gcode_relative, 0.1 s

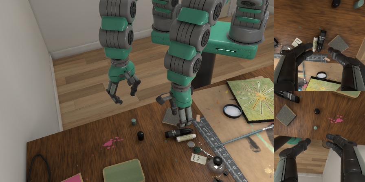R 740 -127 165, 0 0 -100, 84 -55 0, 40, tips 0 -32 145, 12 25 146, -12 25 146. L 722 71 111, -1 0 -100, -71 -70 0, 39, tips 0 31 145, 12 -25 146, -12 -25 146. Camera 1246 208 710, -66 -37 -66, -43 90 -7

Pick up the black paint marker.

T1 G91 G1 X3.0 Y5.8 Z-10.5 A-0.1 B-0.1 C-7.4 S34.7
T1 M100 (thumb) 0.0 4.4 -1.6
T1 M100 (index) 0.0 -6.1 -1.9
T1 M100 (middle) 0.0 -6.1 -1.9
T2 G91 G1 X4.2 Y-11.6 Z-11.8 A0.4 B0.2 C-2.5 S36.4
T2 M100 (thumb) 0.0 -3.4 -1.0
T2 M100 (index) 0.0 3.5 -1.0
T2 M100 (middle) 0.0 3.5 -1.0
